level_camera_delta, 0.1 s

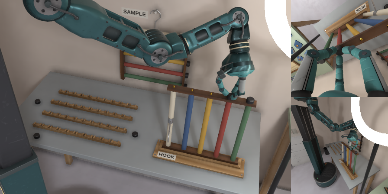R 302 688 845, 0 100 0, -24 0 97, 16, tips 0 -17 152, 14 8 152, -14 8 151. Base. Camera 1759, 1 64 76, 100 -2 0

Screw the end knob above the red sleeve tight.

R500494500500498501498t500500500i500500500m500500500
